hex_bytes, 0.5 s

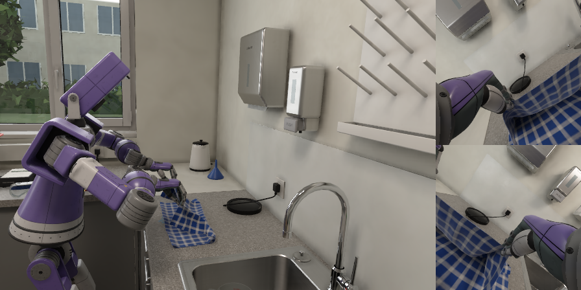R -138 471 1173, 46 88 12, 82 -48 32, 0, tips 18 40 126, 23 53 126, 4 50 126, -13 47 121. L -203 471 1406, 45 89 10, -87 46 -18, 0, tips 16 -45 124, 22 -52 126, 3 -46 124, -13 -47 122. Camera 1524, 1 19 98, 100 -4 0

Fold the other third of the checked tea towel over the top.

6FD6D483C8C277745EFFF80080080080080080080080080080080080093A8A08905CF911ACAFFF800800800800800800800800800800800800
